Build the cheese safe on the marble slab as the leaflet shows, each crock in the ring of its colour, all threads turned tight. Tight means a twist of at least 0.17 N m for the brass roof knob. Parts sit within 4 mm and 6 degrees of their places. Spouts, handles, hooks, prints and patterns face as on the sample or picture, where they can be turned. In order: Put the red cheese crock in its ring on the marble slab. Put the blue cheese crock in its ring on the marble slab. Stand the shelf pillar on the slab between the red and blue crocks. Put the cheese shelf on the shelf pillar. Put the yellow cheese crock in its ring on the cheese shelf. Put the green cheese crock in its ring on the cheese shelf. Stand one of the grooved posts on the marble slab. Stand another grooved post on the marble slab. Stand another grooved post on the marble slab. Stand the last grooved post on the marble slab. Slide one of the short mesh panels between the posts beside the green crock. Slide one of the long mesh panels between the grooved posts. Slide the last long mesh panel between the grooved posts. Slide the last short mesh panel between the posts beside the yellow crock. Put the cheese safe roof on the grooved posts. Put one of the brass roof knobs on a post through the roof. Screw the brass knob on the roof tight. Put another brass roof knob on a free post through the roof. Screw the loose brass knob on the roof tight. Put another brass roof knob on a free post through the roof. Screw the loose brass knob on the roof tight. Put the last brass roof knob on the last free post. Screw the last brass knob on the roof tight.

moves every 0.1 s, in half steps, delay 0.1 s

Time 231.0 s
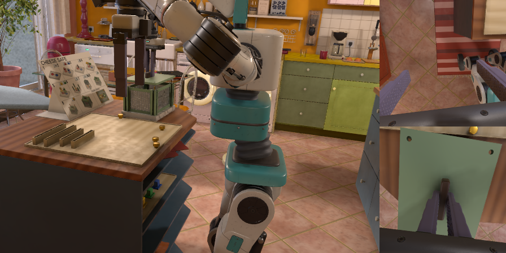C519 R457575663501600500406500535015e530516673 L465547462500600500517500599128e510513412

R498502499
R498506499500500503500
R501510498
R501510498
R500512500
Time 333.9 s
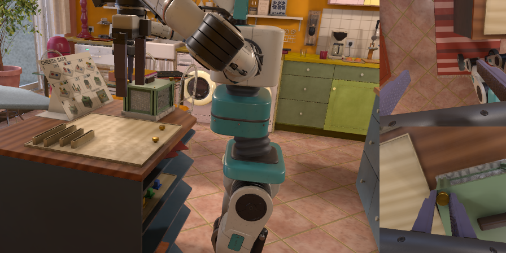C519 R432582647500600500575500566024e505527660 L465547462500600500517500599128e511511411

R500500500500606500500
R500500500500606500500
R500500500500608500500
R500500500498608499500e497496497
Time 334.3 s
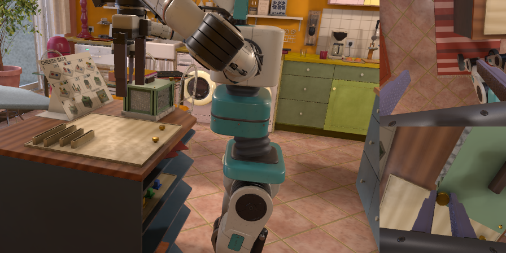C519 R432582647500600500598500479024e505527660 L465547462500600500517500599128e511511411

R500500500500606500500
R500498500500602500510
R500498500500574500507
R500498500500544500500
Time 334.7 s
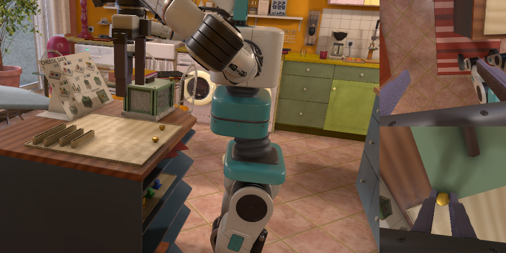C519 R432582647500600500560500420024e505527660 L465547462500600500517500599128e511511411

R500498500500520500500
hold
R500500500500500500500
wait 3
R500500500500486500500
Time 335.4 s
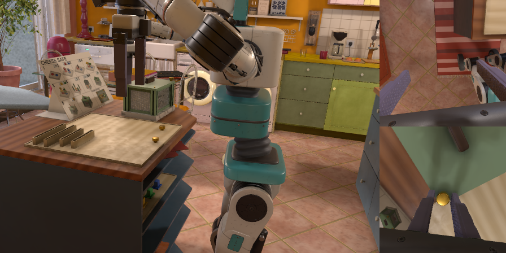C519 R432581647500600500553500415031e505527660 L465547462500600500517500599128e511511411

R500500500500468500500
R500500500500438500500
R500500500500408500500
R500500500500396500500
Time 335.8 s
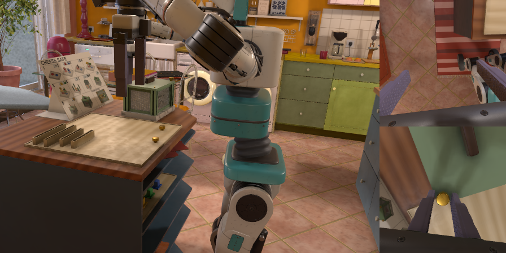C519 R432581647500600500579500439031e505527660 L465547462500600500517500599128e511511411

R500500500500394500500
R500500500500394500500
R500500500500394500500
R500500500500394500500
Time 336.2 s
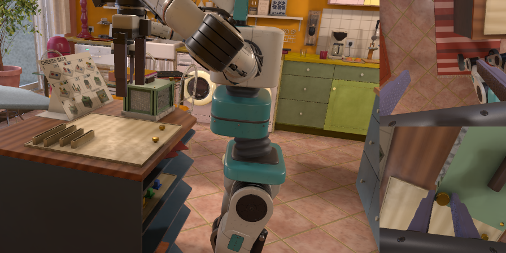C519 R432581647500600500599500516031e505527660 L465547462500600500517500599128e511511411

R500500500500396500500
R500500500502396501500
R500500500502394501500
R500500500500394500500
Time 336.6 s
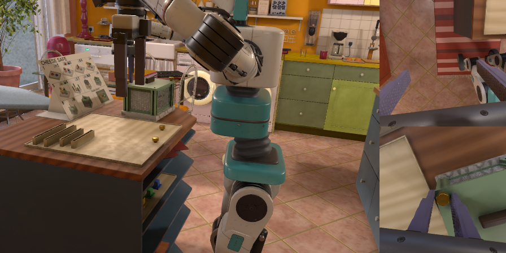C519 R432581647500600500557500582031e505527660 L465547462500600500517500599128e511511411

R500500500498394499500
R500500500500394500500
R500500500500394500500e506492502
R500500500500394500500
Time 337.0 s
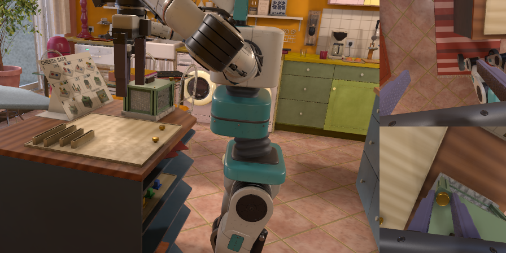C519 R432582647500600500479500598031e505526660 L465547462500600500517500599128e511511411

R500500500500394500500
R500500500500394500500
R500500500500394500500
R500500500500394500500
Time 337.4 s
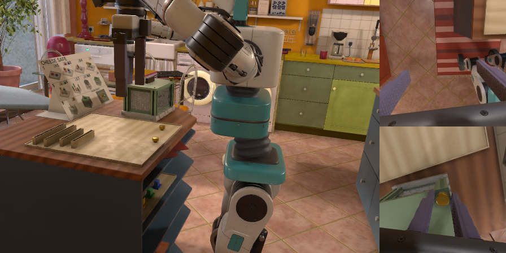C519 R432581647500600500414500552031e505526660 L465547462500600500517500599128e511511411

R500500500500394500500
R500500500500394500500
R500500500500394500500
R500500500500394500500
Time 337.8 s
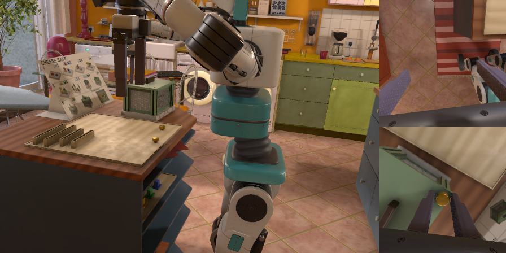C519 R432581647500600500404500473031e505526660 L465547462500600500517500599128e511511411

R500500500500396500500
R500500500501396498500
R500500500501396498500
R500500500500410500500
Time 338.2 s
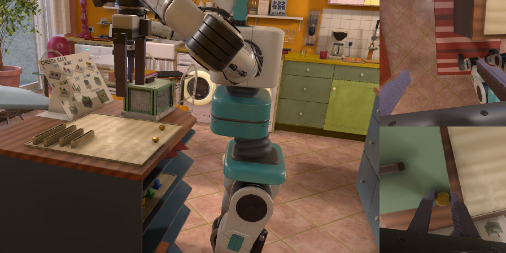C519 R432582647500600500453500412031e505526660 L465547462500600500517500599128e511511411

R500500500500436500496
R500500500500484500500
R498500499500532500500
R500500500500572500500
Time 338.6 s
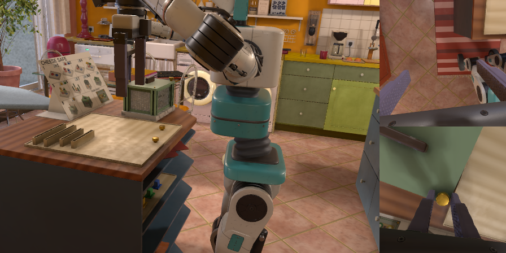C519 R432581647500600500481500402031e505526660 L465547462500600500517500599128e511511411

R500500500500594500500
R500500500500600500496
R500500500500602500500e500494500
R500500500500604500496
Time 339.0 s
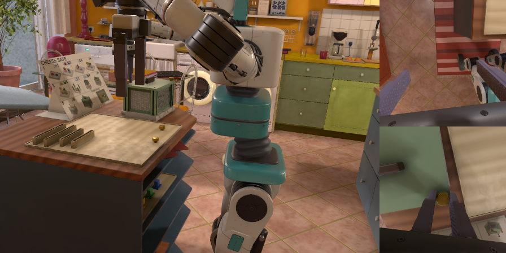C519 R432581647500600500422500437025e505526660 L465547462500600500517500599128e511511411

R500500500500604500500
R500500500500604500500
R500500500500602500500
R500500500500602500500
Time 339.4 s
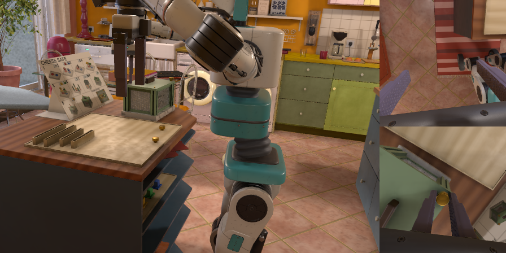C519 R432581647500600500400500502024e505526660 L465547462500600500517500599128e511511411

R500500500500604500500
R500500500500604500500
R500500500500602500500
R500500500500602500500
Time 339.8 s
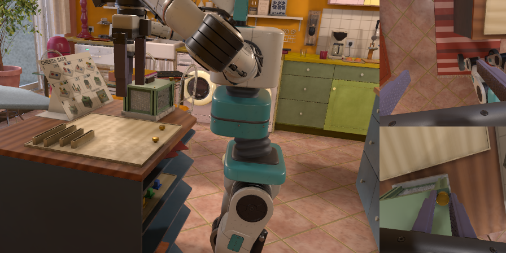C519 R432581647500600500439500579024e505527660 L465547462500600500517500599128e511511411

R500500500502604501500
R500500500502604501500
R500500500500602500500
R499500502500602500500e500494500
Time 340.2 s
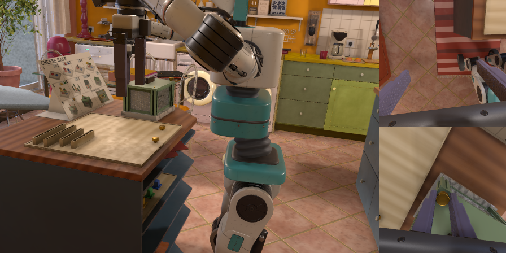C519 R432582647500600500513500599024e505527660 L465547462500600500517500599128e511511411

R500500500500604500500
R502500501500604500500
R502500501500604500500
R499500502500604500500
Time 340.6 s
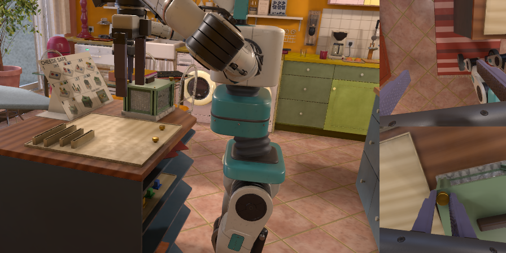C519 R432582647500600500579500561024e505527660 L465547462500600500517500599128e511511411

R499500502500604500500
R502500501500604500500
R500500500500602500500
R500500500498590499500
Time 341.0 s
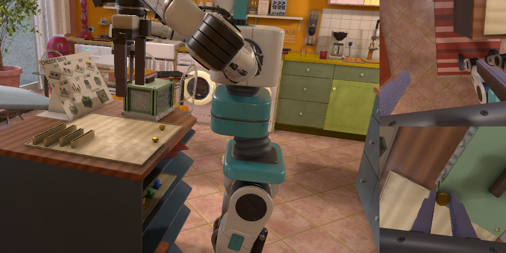C519 R432582647499600500599501487026e505527660 L465547462500600500517500599128e511511411

R500500500498570499500
R500500500500540500500
hold
R500500500500504500500
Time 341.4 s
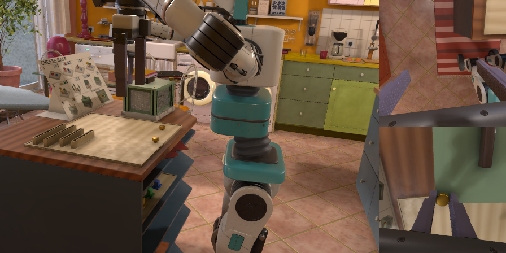C519 R432582647500600500585500448025e505527660 L465547462500600500517500599128e511511411

hold
R500500500500502500490
R500500500500510500500
R500500500500520500500
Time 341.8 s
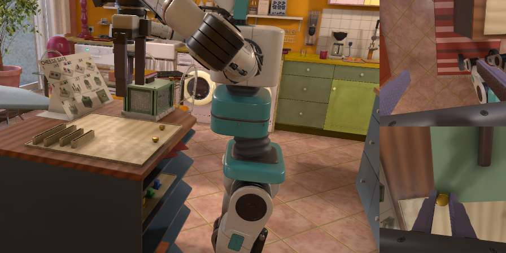C519 R432582647500600500585500447024e505527660 L465547462500600500517500599128e511511411

R500500500500534500500
R500500500500544500500
R500500500500532500500
hold
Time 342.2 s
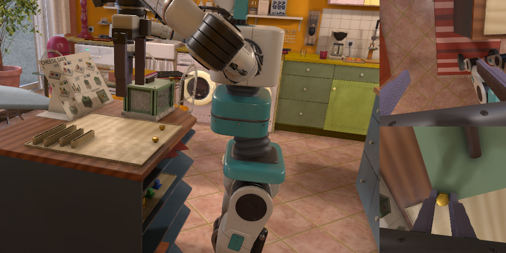C519 R432582647500600500570500428024e505528660 L465547462500600500517500599128e511511411

hold
R500500500500502500513
hold
hold
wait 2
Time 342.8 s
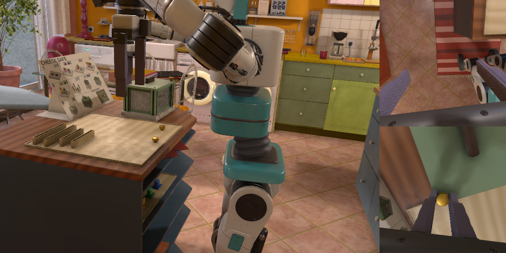C519 R432582647500600500568500427032e505528660 L465547462500600500517500599128e511511411

R500500500500502500500
hold
hold
R500488500e497504497 Le497508503
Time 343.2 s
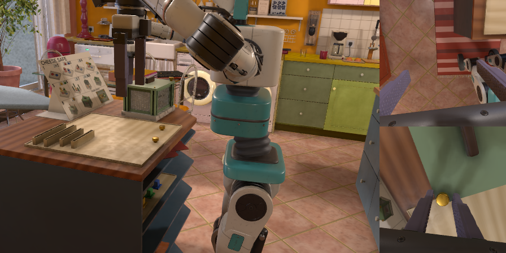C519 R432582647500600500567500426037e505528660 L465547462500600500517500599128e511511411

R500474500
R500456497500498500500
R503446493500496500500
R508458483500488500500
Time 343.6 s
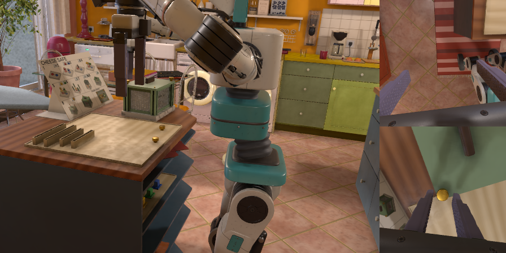C519 R432574647500600500568500427037e504526659 L465546462500600500517500599128e510512411

R513476474500480500500
R520496462500472500500
R523514452500466500504
R524524448500464500500
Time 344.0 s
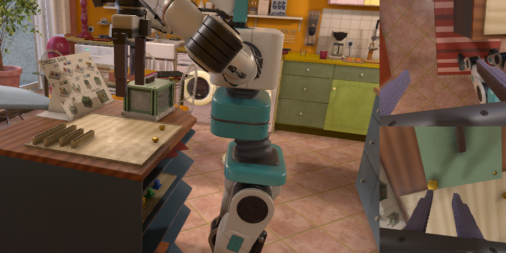C519 R437571639499600500582501443037e506525660 L465547462500600500517500599128e510512411

R524524448498462499500
R525524450500462497500
R525524450500464500500
R524524448500464500500
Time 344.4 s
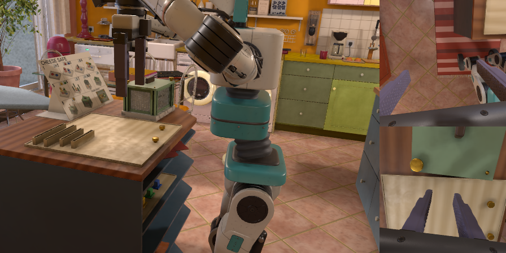C519 R442577627499600501595501469041e506528661 L465547462500600500517500599128e510512411

R526524449498462499500
R527526447498462499500
R526526449498462499500
R524524448500462500500
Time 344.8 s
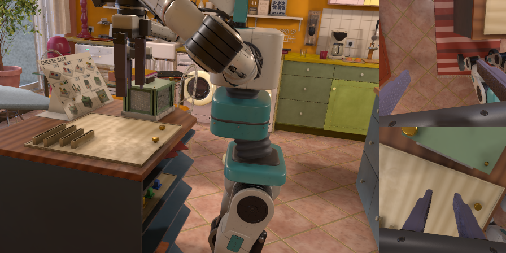C519 R448582616500600500600500498041e506531661 L465547462500600500517500599128e510512411

R524522448500464500500
R524524448498464499500
R526526449498462499500
R526524449500462500500
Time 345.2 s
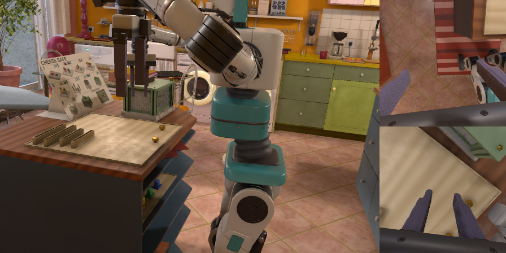C519 R453588604500600500596500526041e503534658 L465547462500600500517500599128e510512411

R526524449500462500500
R523524449500464500500
R524524448500464500500
R526524449498462499500
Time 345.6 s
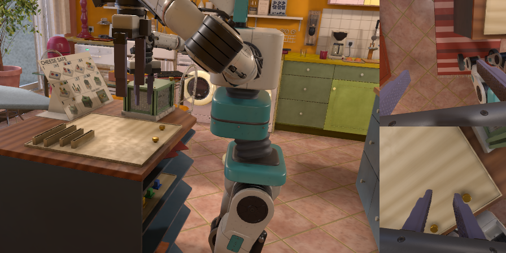C519 R459593592500600501585500553041e499536654 L465547462500600500517500599128e510512411

R526524449498462499500
R524524448500464500500
R524524448500464500500
R526524449500462500500e480506474
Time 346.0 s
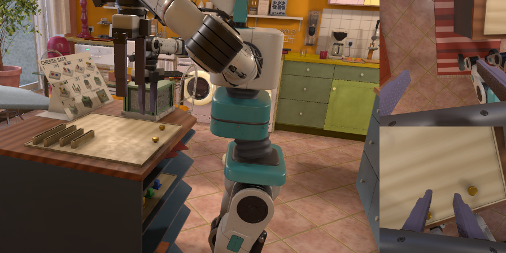C519 R464598582500600500569500573041e496539650 L465547462500600500517500599128e510512411

R525524450500462500500
R523524449498464499500
R526524449498464499500
R523522452499466502500
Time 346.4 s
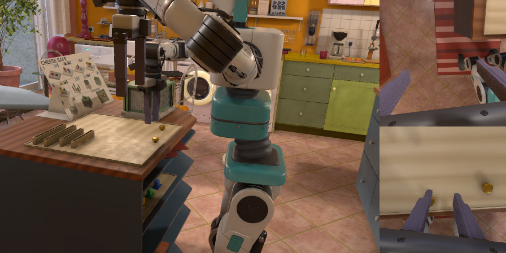C519 R470604569500600500542500591041e490542641 L465547462500600500517500599128e510512411

R521520458500470500500
R514514470500478500500
R507508482500486500500
R505504491
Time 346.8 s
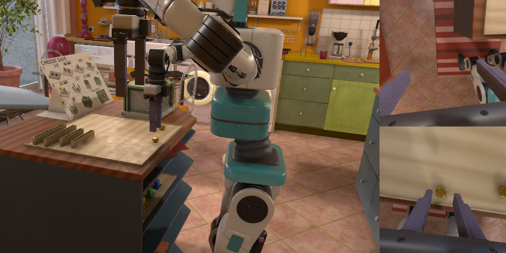C519 R473607562500600501525499597041e487543636 L465547462500600500517500599128e510512411

hold
hold
R499504502
R499510502
R499522502497500500500
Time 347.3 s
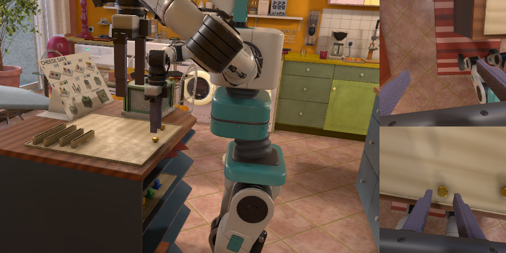C519 R473608562500600500525500597041e487544636 L465547462500600500517500599128e510512411

R500532500
R500536500
R500536500
R500526500
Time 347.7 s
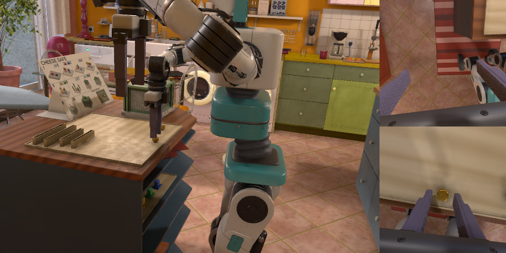C519 R473615562500600499524501597041e488548636 L465547462500600500517500599128e510512411

R500514500
hold
R500502500
R500500500500500500474
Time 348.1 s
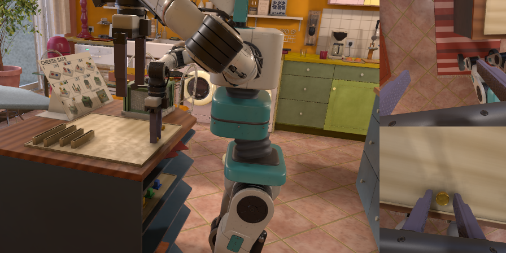C519 R473618562500600499524501597041e489549636 L465547462500600500517500599128e510512411

hold
R500500500
hold
hold
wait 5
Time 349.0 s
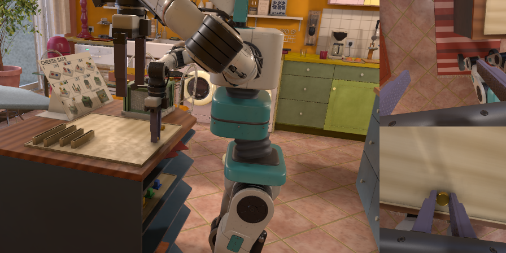C519 R473618562500600499524501597024e489549636 L465547462500600500517500599128e510512411

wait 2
R500490500
R500476500
R499462504501496498500
R498456509503490500500
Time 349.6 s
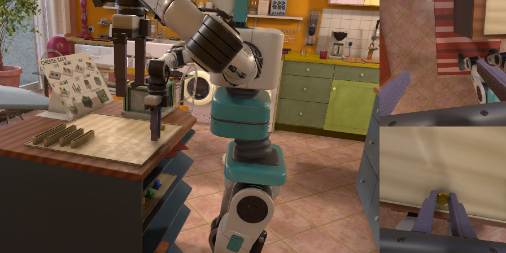C519 R473615562500600499524501597024e488547636 L465547462500600500517500599128e510512411

R499462514503480500500
R499470520503472500500
R498478524504466498500
R496484527504464498500
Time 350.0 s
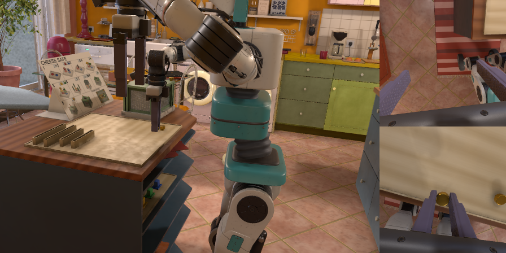C519 R473607565500600501510499599024e488543638 L465547462500600500517500599128e510512411

R496486527504464498500
R497486526504464498500
R496486527504464498500
R497488529504462498500
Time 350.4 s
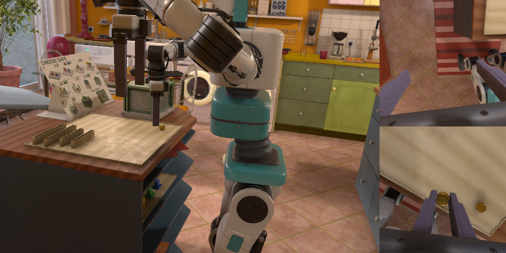C519 R472603572501600505479496598024e490539642 L465547462500600500517500599128e510512411

R499488527504462498500
R497486526504464498500
R496486527503464497500
R497486529501462496500
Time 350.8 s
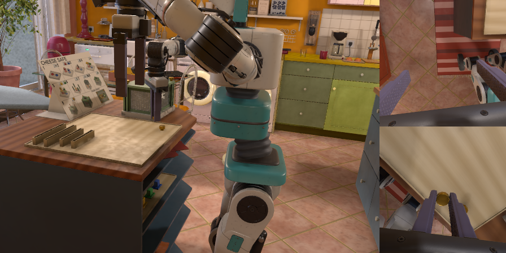C519 R471600578500600508452494587024e492537646 L465547462500600500517500599128e510512411

R499486527501462496500
R497486526503464497500
R496486525503464497500
R496486527503464497500
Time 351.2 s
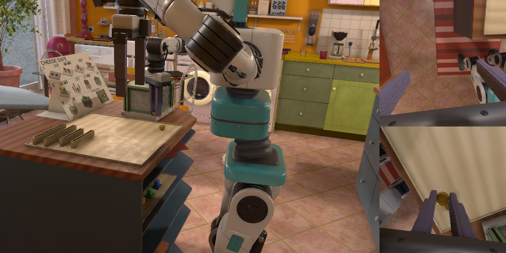C519 R471598583501600509431495572024e494535649 L465547462500600500517500599128e510512411

R497486529501462496500
R499486527501462496500
R497486526503464497500
R496486527503464497500
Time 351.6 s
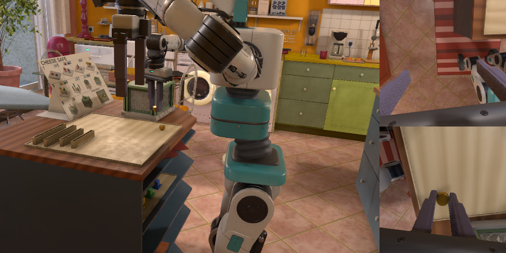C519 R470594590501599510411496546024e498533653 L465547462500600500517500599128e510512411

R496486527501462496500
R499486527499462494500
R499486527499464494500
R497486526501464496500e516486515
